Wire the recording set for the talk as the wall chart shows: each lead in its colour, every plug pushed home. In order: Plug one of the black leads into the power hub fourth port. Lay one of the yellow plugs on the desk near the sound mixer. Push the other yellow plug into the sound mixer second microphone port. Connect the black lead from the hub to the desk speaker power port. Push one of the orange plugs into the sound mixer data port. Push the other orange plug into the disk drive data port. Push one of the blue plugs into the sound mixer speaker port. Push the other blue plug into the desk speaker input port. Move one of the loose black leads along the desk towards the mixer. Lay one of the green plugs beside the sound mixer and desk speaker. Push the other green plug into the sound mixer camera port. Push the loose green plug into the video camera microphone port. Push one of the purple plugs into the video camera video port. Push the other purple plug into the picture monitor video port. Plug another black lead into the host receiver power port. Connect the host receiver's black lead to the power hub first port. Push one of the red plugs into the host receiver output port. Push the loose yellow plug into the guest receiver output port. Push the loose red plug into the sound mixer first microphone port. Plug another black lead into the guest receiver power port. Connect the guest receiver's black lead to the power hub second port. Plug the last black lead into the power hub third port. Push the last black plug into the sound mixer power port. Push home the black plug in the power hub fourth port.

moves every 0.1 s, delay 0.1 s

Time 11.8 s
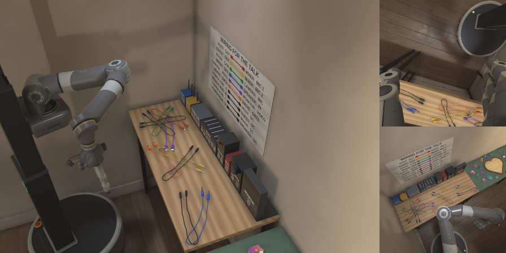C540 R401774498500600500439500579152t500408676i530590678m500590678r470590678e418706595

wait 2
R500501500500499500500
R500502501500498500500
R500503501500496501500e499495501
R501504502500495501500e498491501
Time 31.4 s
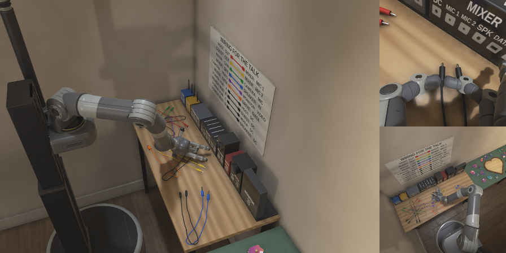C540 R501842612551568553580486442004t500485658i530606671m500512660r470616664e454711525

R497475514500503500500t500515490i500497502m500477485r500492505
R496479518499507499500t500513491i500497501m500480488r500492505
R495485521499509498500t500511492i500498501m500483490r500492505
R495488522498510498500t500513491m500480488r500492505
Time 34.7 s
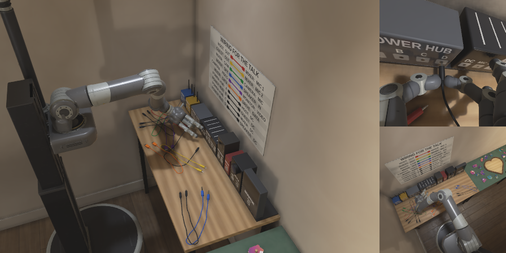C540 R505835654575566504530472409004t500485658i530594677m500512661r470594676e454714587

Rt500510494m500486492
Rt500511493m500483490
Rt500513491m500480487
Rt500514490m500478485
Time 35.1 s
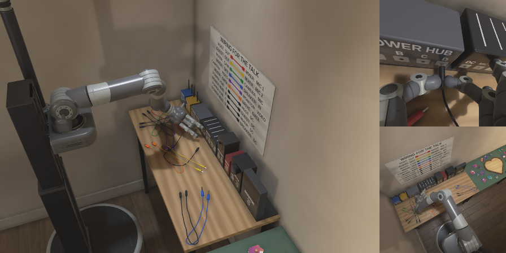C540 R505835655575566504529473408004t500485658i530595677m500512661r470594676e454714588

Rt500516489m500475483
Rm500474482
hold
hold
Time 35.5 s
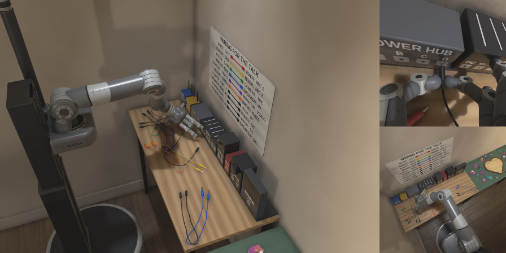C540 R505835655575566504529473408004t500485658i530595677m500512661r470594676e454714588

R502499501500501500500
R502499501500503500500
R504499500
R506498500500501499500
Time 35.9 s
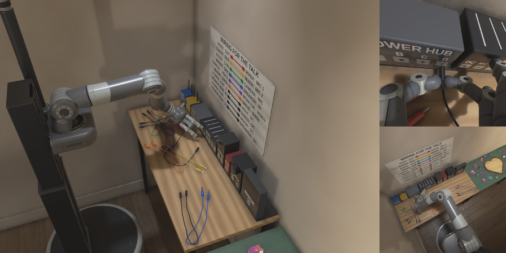C540 R505835655575567502527473408004t500485658i530594677m500512661r470594676e454714589

R507498499
R507499499
R507500500
R507501501
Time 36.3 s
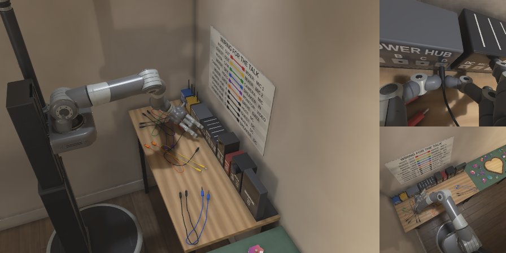C540 R506834655575566502527473408004t500485657i530594677m500513661r470594676e454714589

R507500501
R507498501
R508498501
R509498500500501500500
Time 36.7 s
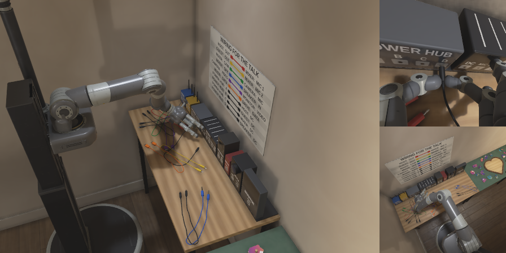C540 R506835655575566502527472408004t500485657i530595676m500513661r470594676e454714589

hold
R510499500500502499500
R511499501500503499500
R511499503500503500500
